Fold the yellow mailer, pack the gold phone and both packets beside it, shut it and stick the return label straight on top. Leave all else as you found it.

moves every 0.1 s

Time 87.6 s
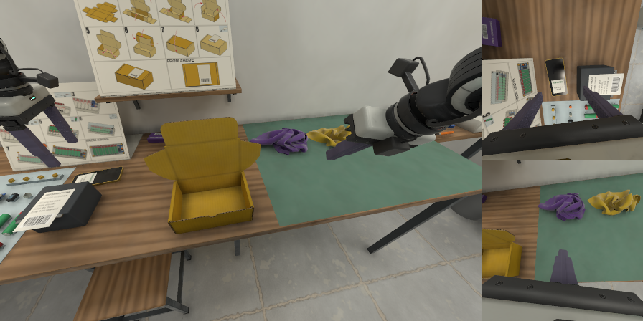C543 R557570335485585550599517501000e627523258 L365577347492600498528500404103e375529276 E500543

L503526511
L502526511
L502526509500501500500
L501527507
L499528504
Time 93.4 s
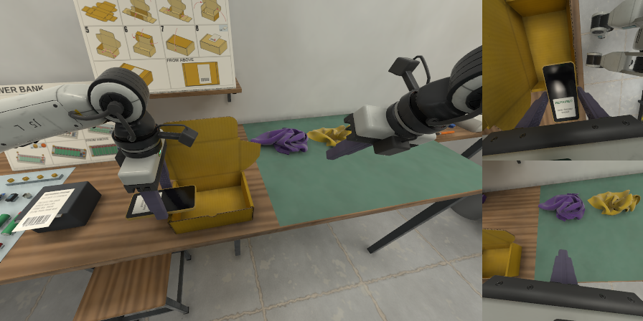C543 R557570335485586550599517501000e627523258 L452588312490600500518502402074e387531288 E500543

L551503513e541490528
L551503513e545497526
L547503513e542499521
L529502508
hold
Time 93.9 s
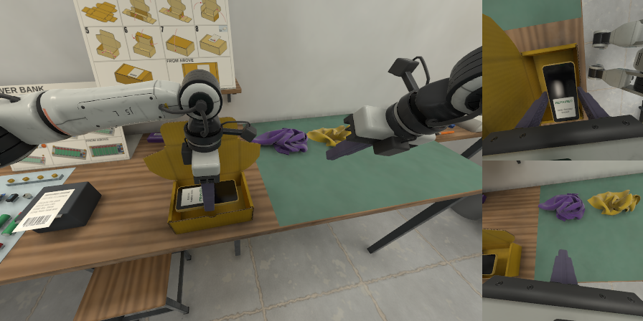C543 R557570335485585550599517501000e627523258 L476590318490600501518502402074e409528300 E500543

hold
hold
hold
hold
L500509506
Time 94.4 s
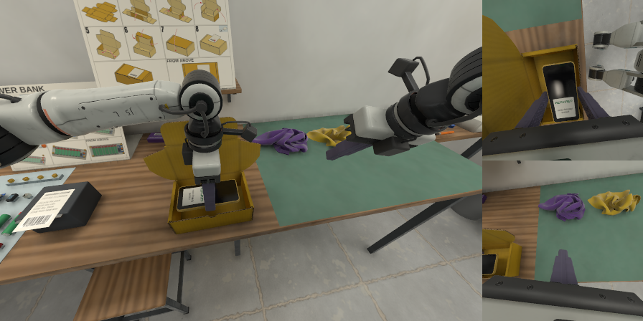C543 R557570335485585550599517501000e627523258 L476590318491600501518503402074e409528300 E500543

L500519511
L500524508
L501525503
L500526501
L500526500
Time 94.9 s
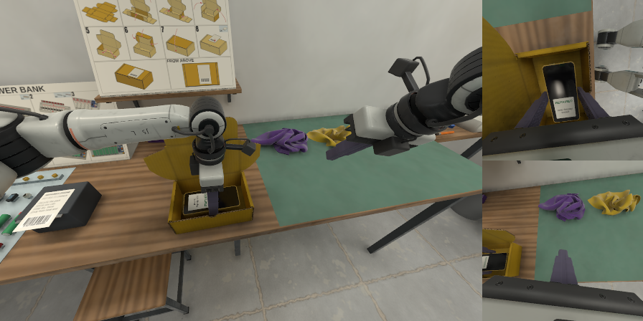C543 R557570335485585550599517501000e627523258 L476603321491600501518502402074e410535301 E500543

L500521500
L500514500
L500510500
L500508500
hold
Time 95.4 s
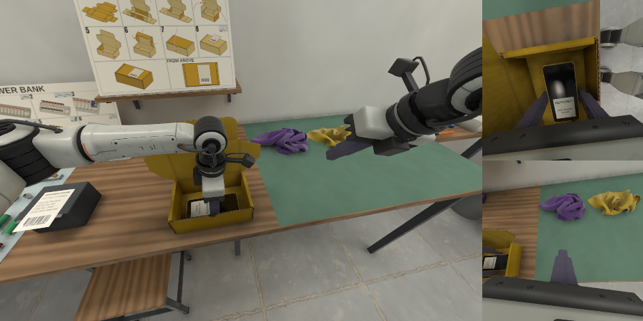C543 R557570335485585550599517501000e627523258 L476611321491600501518502402074e410539301 E500543

L500502500500500500510
hold
hold
hold
hold
hold
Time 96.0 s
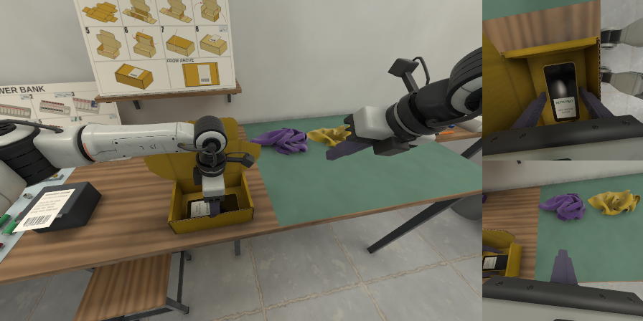C543 R557570335485585550599517501000e627523258 L476611321491600500518502402083e410539301 E500543

L500488499
L500473498
L500465499
L500466499
L500467499
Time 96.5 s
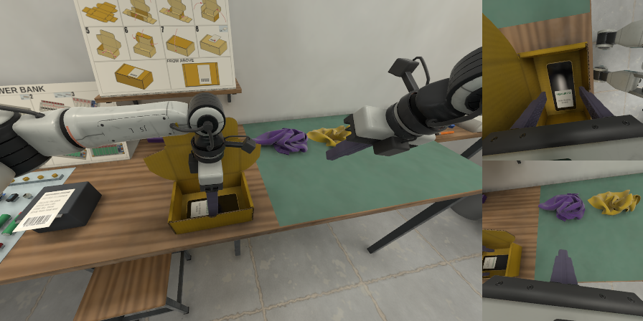C543 R557570335485585550599517501000e627523258 L476598321491600501518502402084e409533301 E500543

L498467497
L484468489
L466471482e467477482
L452480483501499499500e454479472
L445489486503496498527e447492464
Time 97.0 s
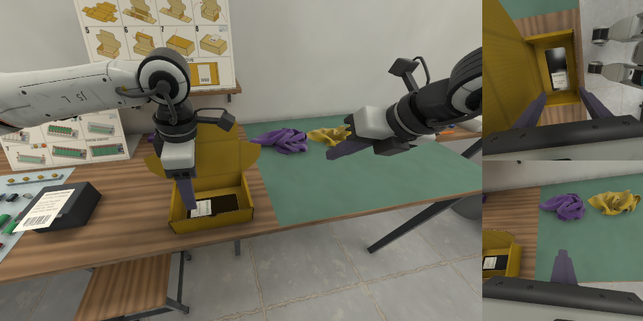C543 R557570335484585550598517501000e627523258 L463582315492600502518504402084e396523293 E500543

L442496487506491495500e438505451
L441498489510486491500e436512436
L441498490512483490500
L441498491512483490500
L441499495509483491500
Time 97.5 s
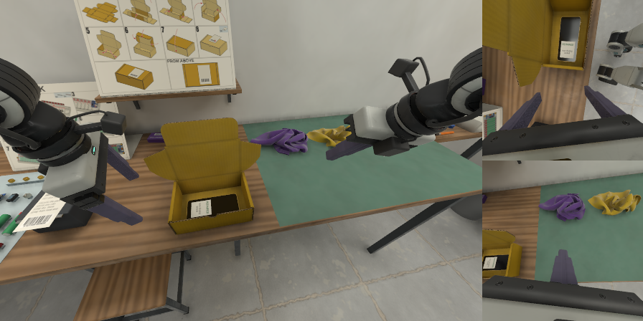C543 R557570335484585550598517501000e628523258 L431580309506598521544517412111e364530256 E500543

L443500502507482492500
L456501523512482491500
L470503544518482489500
L480504554517483489500
L486504558515483490500
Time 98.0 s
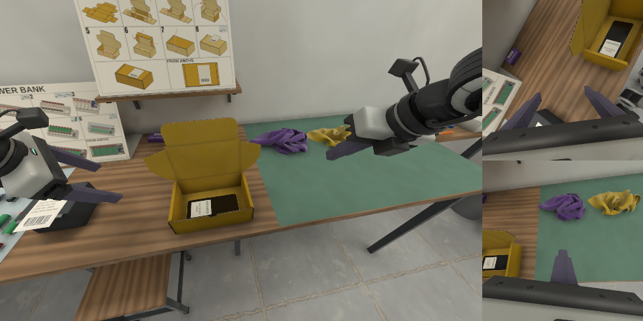C543 R557570335485585550598517501000e628523258 L409581325513587547574523437111e359535231 E500543

L491504560514483490500
L494504560514483489500
L495505560514483489500
L495505560514482490500e504503531
L495505560515482490500e506503534
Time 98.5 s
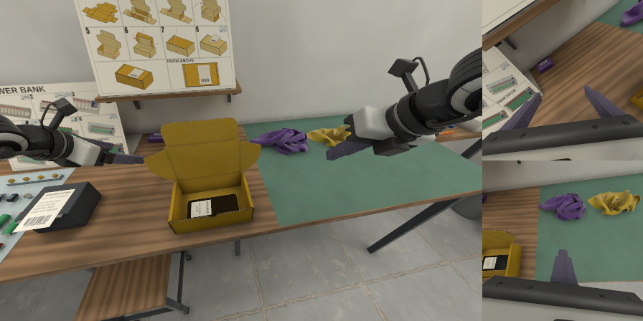C543 R557570335485585550599517501000e628523258 L404584357509570571594518471111e361536244 E500543

L496506560515483489500e511506537
L496507560514483489500
L497511559514484489500
L498520555511487492500
L499526548507491495500
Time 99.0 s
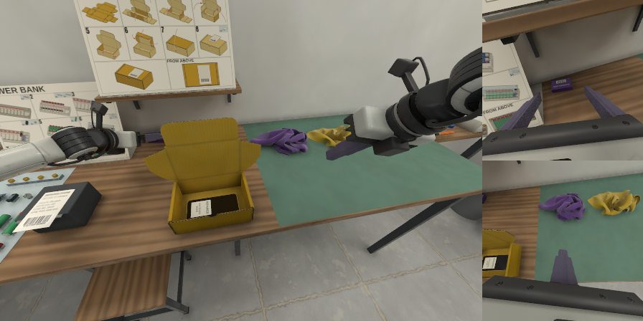C543 R557570335485585550599517501000e627523258 L401590389496550586600503503111e369543265 E500543

L501518529504496497500
L502507509
hold
hold
hold
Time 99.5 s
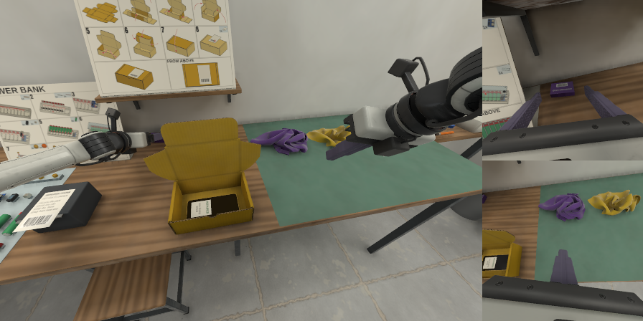C543 R557570335485585550599517501000e627523258 L401594396495547588600500506111e373547271 E500543

hold
hold
L501500500
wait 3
L499507510500499500500e506502508
L497514520e513503518
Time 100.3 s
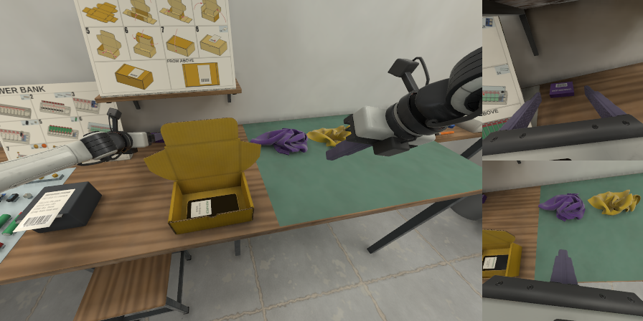C543 R557570335485585550599517501000e627523258 L401595398494547588600500507111e374548273 E500543

L497517524500499500500
L497516523
L497517522500499500500
L497517522
L497518521
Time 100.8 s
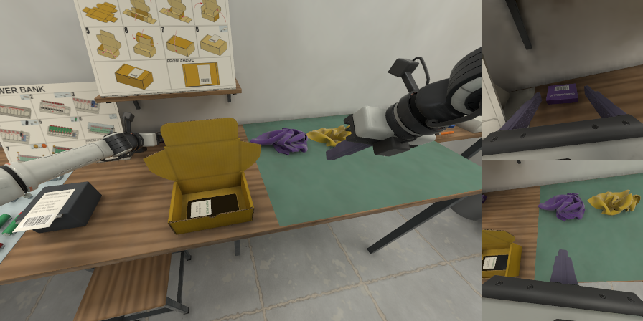C543 R557570335485585550599517501000e627523258 L400605411493547588600500508111e384552283 E500543

L497517518
L498511511
hold
hold
L501501500500500500495
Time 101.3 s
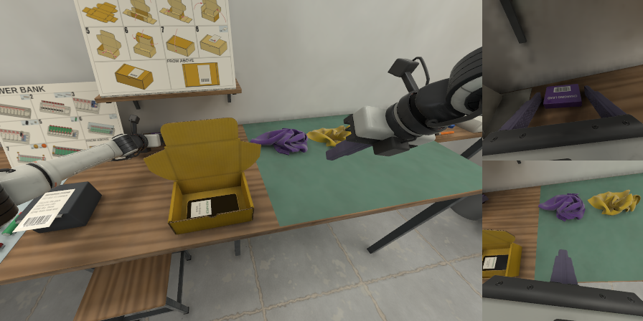C543 R557570335485585550599517501000e627523258 L399610416493547588600500508111e389555287 E500543

hold
hold
hold
L500500500
L500500500500500500495
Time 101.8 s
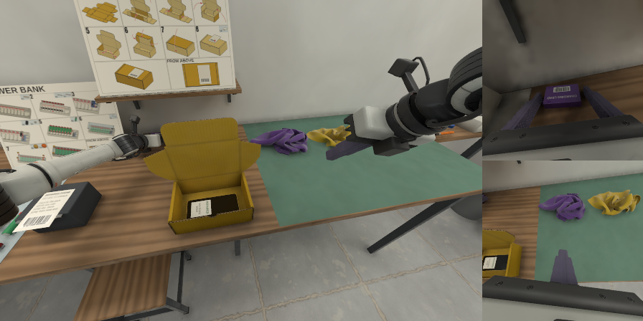C543 R557570335485585550599517501000e627523258 L399610416493547588600500508101e389555287 E500543

hold
L500500500500500500495
hold
L500500500500500500495
hold
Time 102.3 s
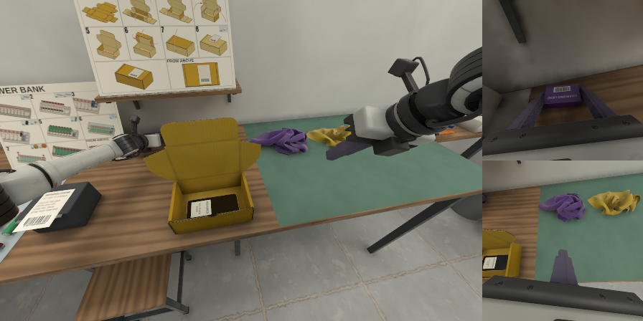C543 R557570335485585550599517501000e627523258 L399610416493547588600500508091e389555287 E500543

L500500500500500500495
hold
L500500500500500500495
hold
hold
hold
L500500500500500500495
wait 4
L499501500
hold
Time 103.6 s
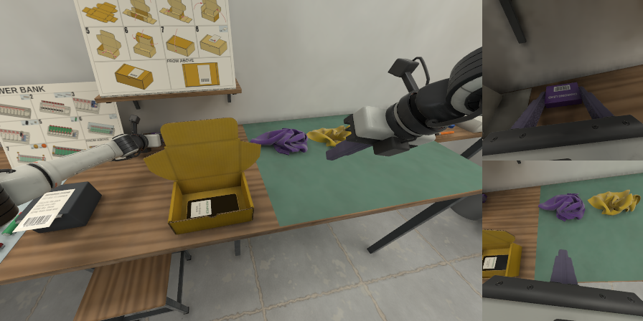C543 R557570335485585550599517501000e627523258 L399610416493547588600500508083e389555287 E500543

L499501500
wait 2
L500488489
L501475477e473485479
L503471469e470484474
L504474466e473487474
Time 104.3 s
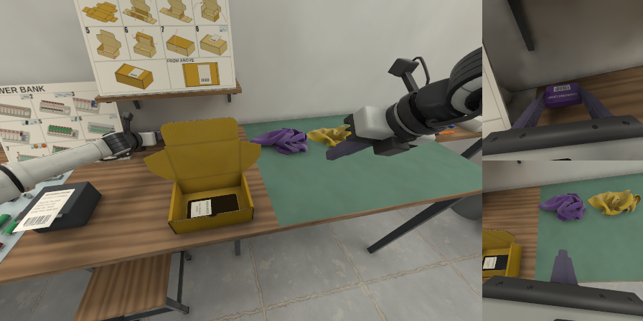C543 R557570335485585550598517501000e627523258 L400601407492547588600500509083e380550280 E500543

L503474467e476486474
L503473468
L503469471
L503469476
L502480486
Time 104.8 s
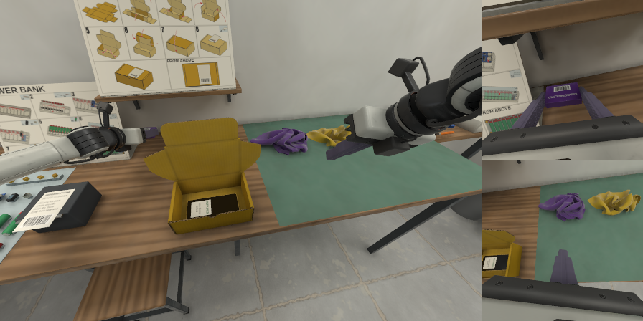C543 R557570335485585550598517501000e627523258 L401586391492547588600500509083e369544267 E500543

L501493496
hold
hold
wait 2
L500499500
hold
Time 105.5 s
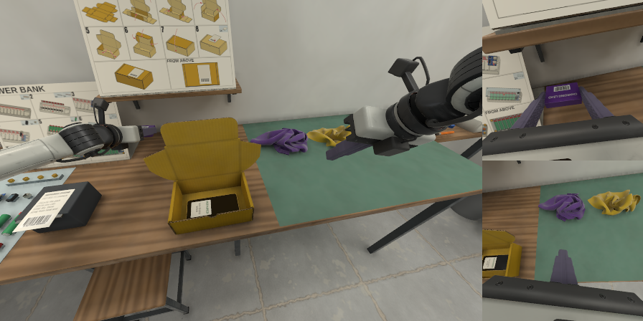C543 R557570335485585550599517501000e627523258 L401584390492547588600500508083e369543266 E500543

L500499500
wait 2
B498500501
B490500508
B476500521
L499498498 B462499533
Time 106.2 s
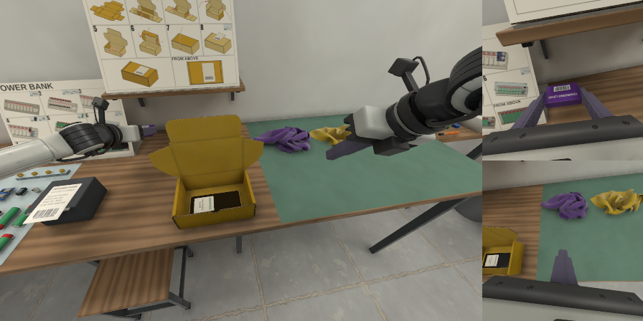C543 R557570334485586549598517501000e627523257 L401585390492548588600500509083e369543265 E500543

R499498498 L498498497 B453498540
B452498541
R500500500 B460499535
B474499523
L501501502 B490499509
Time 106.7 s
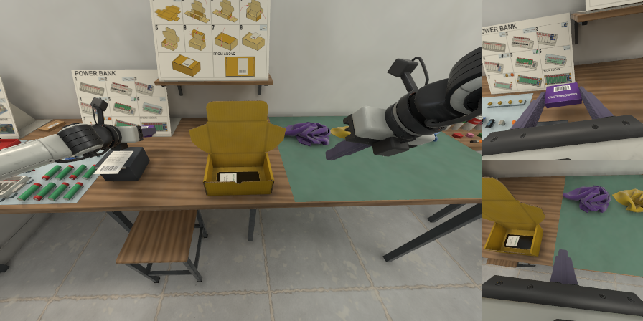C542 R557569335485585550599517501000e628523259 L401584390493547588600500508083e369543266 E500543

R502502502 L502501503
hold
hold
hold
hold
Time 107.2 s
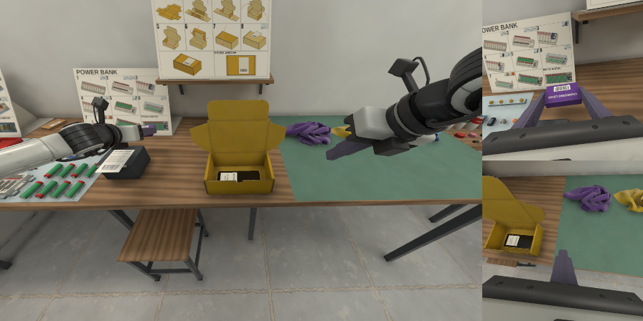C543 R557570335485585550599517501000e627523258 L401584390493547588600500508083e369543266 E500543

R500500500
hold
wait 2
L500499478
L501499456
L502498447
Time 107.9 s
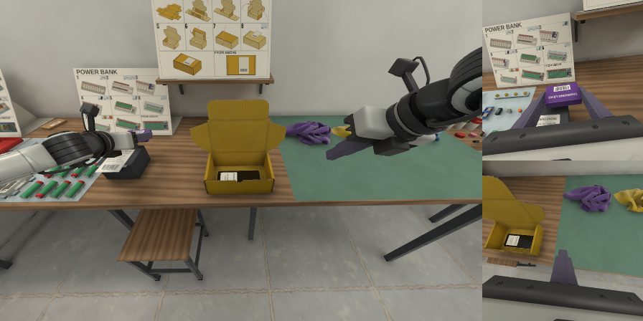C543 R557570335485585550599517501000e628523258 L401584377492547588600500508083e365542259 E500543

L504499448
L511499451
L519498454
L530497463498500500500
L541497474495501500500
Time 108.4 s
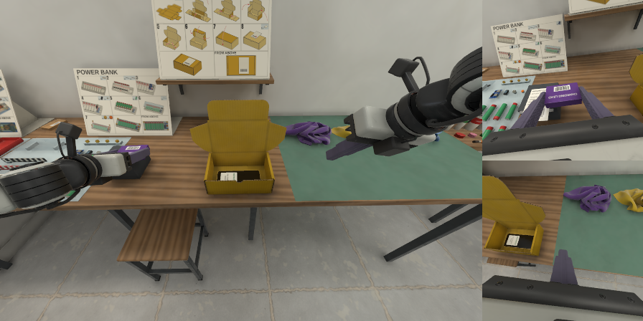C543 R557570335485585550599517501000e628523258 L412582353493549587600500508083e361540244 E500543

L548498485490501499500e509500536
L551497491487501499500
L552497494488502500500
L552499496492502500500
L552500498498502499500
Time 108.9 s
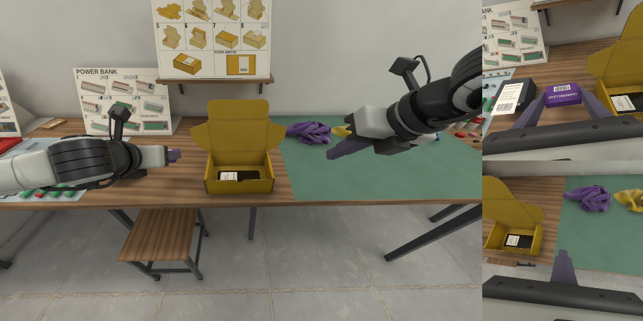C543 R557569335485585550599517501000e627523258 L440581349495563577600501505083e371540269 E500543

L552500499
L552501501499502500500e538503543
L552502502496502500500e543497541
L551503502494502499500
L551504503494502499500
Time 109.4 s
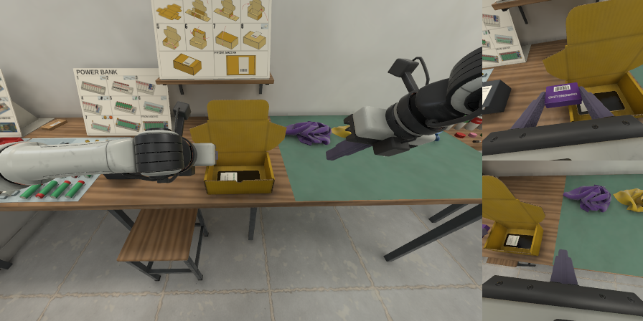C543 R557570335485586550599517501000e627523258 L469582349498568573600500502083e393542292 E500543

L551503504496502499500
L551503504497501500500
L551503504
L548503504
L529502503
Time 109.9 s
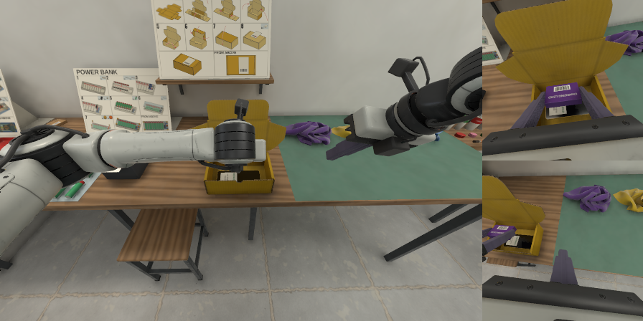C543 R557570335485585550599517501000e627523258 L496584351498571570600501502083e420543304 E500543

L509501501
L500500500
hold
hold
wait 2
L499500501
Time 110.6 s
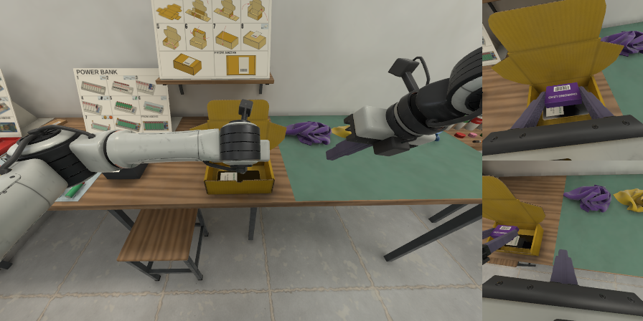C543 R557570335485585550599517501000e627523258 L496584352499571571600500501083e422543304 E500543

hold
hold
hold
L499512502
L499523504e499507499
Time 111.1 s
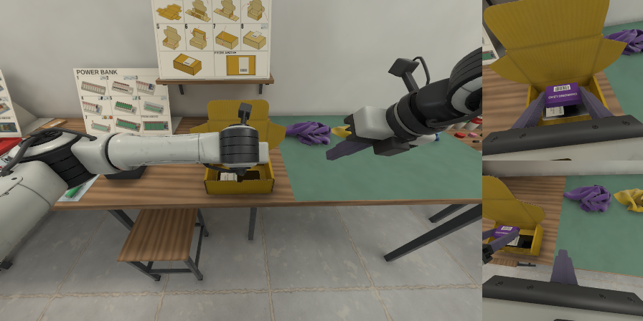C543 R557570335485585550599517501000e627523258 L496588352499571571600501501083e422544304 E500543

L499527504
L499526503
L499527501
L499526500
L500521500
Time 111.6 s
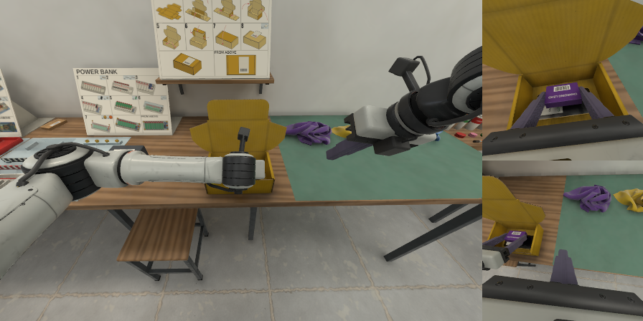C543 R557569335485585550599517501000e627523258 L495602353499571571600500501083e421551303 E500543

L500515500
L500511500
L500508500
L500509499
L500508500498499500514
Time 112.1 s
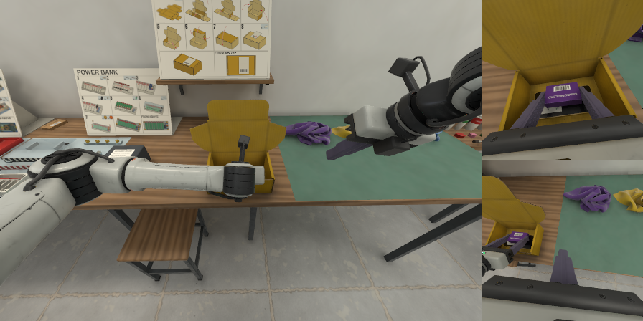C543 R557569335485585550599517501000e628523258 L496605354499569572600500501083e421554303 E500543

hold
hold
hold
hold
hold
hold
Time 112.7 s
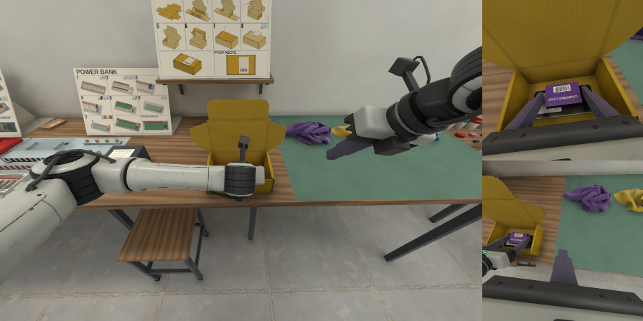C543 R557569335485585550599517501000e627523258 L496607354498570571600500502097e422554302 E500543

L500483498
L500466498
L500458499
L498460497
L492463490498500500500
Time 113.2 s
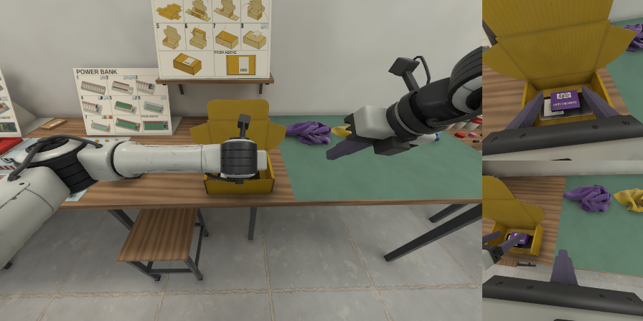C543 R557569335485585550599517501000e627523258 L495590352498571571600500502097e421546304 E500543

L485468482497500500495e487479499
L478475477496500500500e479485496
L473482474496500500500e473484493
Re500501500 L470487473496500500495e471479491
L471489474496499500500e474485491
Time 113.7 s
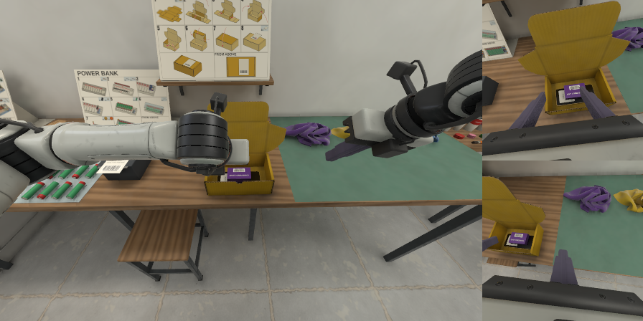C543 R557570335485585550599517501000e628524258 L483578340500575566600500501087e409537301 E500543

L482494484497499500497e484494493
hold
hold
hold
hold
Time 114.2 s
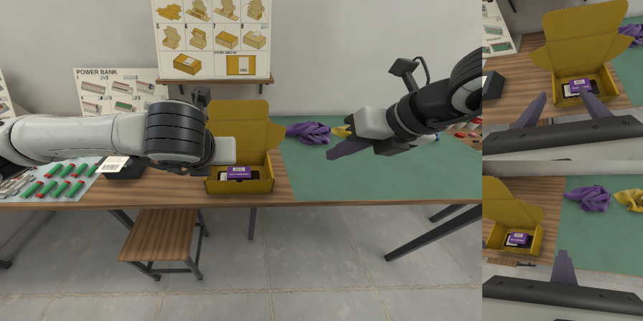C543 R557570335485585550599517501000e627523258 L478576336499577564600500502084e405535299 E500543

B500500497
B500500491
B500500484
B500500478
R501500500 B500500472
